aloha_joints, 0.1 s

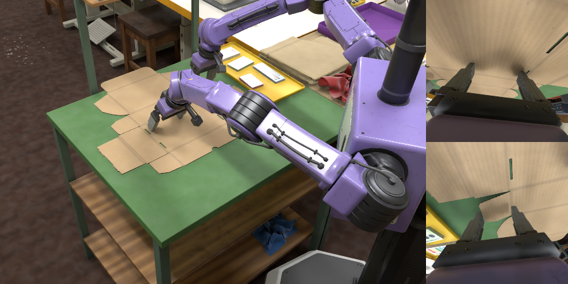R joints 127 48 37 90 -55 -70 85, 586 -354 40, 20 -8 -98, 58 81 5, 61. L joints 107 -19 42 47 -35 -46 30, 641 -147 20, 40 -28 -88, 57 82 0, 94. Torso joints 595. Base. Camera 225 894 884, 19 -74 -65, -96 -27 3
[1.862, -0.330, 0.733, 0.817, -0.616, -0.810, 0.531, 1.00, 2.213, 0.829, 0.638, 1.566, -0.961, -1.226, 1.487, 0.65, 0.595, 0.000, 0.000, 0.000]

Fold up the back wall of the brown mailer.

[1.832, -0.333, 0.735, 0.790, -0.609, -0.825, 0.517, 1.00, 2.211, 0.808, 0.679, 1.536, -0.922, -1.272, 1.498, 0.64, 0.594, 0.000, 0.000, 0.001]
